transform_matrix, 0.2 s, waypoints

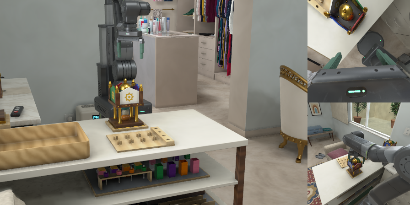R 351 -84 312, 0 0 -100, -77 -64 0, 110. Base. Camera 2105 -822 564, -87 43 -25, 44 90 0
matrix: 0.641 -0.767 0.005 0.351 -0.767 -0.641 -0.005 -0.084 0.007 -0.001 -1.000 0.312; gripper: 0.110
base: 0.000 0.000 0.000

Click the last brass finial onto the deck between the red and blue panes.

matrix: 0.641 -0.767 0.001 0.349 -0.767 -0.641 -0.004 -0.083 0.003 0.002 -1.000 0.314
